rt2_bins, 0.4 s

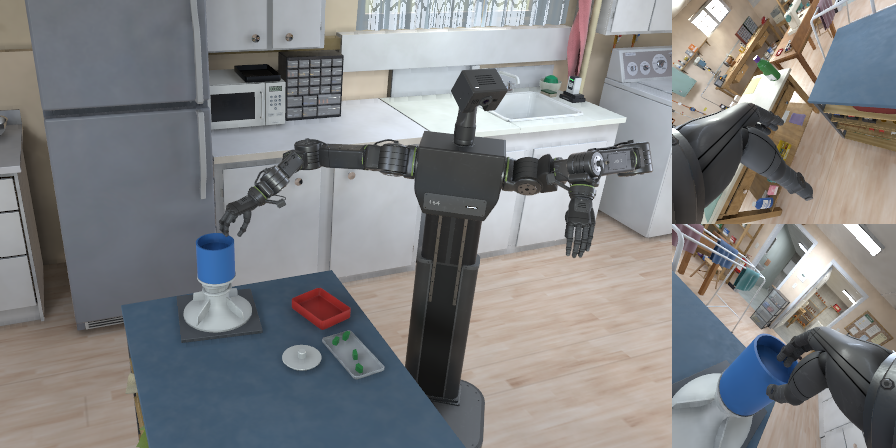R 419 -629 279, 25 -22 -94, 69 -64 33, 34, tips 12 16 104, 20 62 105, 5 63 105, -9 34 55, -18 33 50. L 501 298 438, 0 0 -100, -100 0 0, 81, tips 13 10 103, 18 -89 104, 3 -90 105, -11 -90 102, -24 -88 86. Base. Camera 2071 28 1202, -88 -18 -45, -23 97 4

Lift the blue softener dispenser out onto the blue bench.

0 129 128 128 127 127 129 149 128 128 128 128 128 128 128 128 128 128 128 128 128 128 128 128 128 128 128 128 128 0 128 128 128 128 128 128 128 128 128 128 128 128 128 128 128 128 128 128
